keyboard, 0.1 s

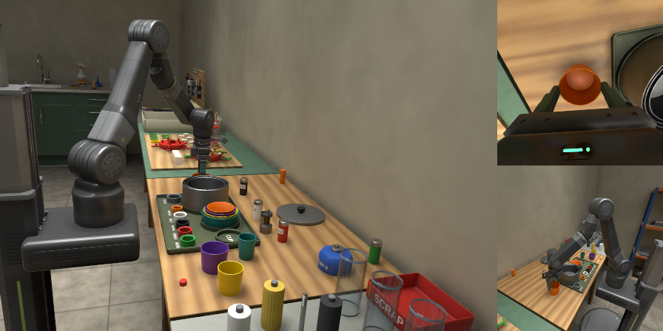R -161 466 1440, 0 100 0, 21 0 -98, 81. Base. Camera 533, 2 28 96, 100 -6 0

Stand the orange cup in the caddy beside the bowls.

> r12 w1 x4
